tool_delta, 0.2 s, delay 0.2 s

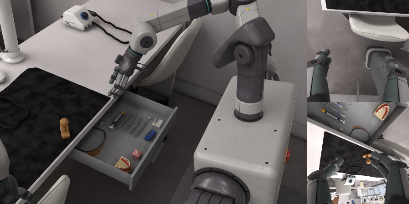R -63 810 977, -42 90 -13, 15 -7 -99, 67, tips 0 -44 146, 12 40 147, -12 40 147. L -237 700 355, 0 100 0, 43 0 90, 126, tips 0 75 145, 12 -74 147, -12 -74 147. Camera 1097, 7 66 75, 99 -11 0

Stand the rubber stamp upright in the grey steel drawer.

R420538551491479474496t500504500i500499500m500499500 L500500500
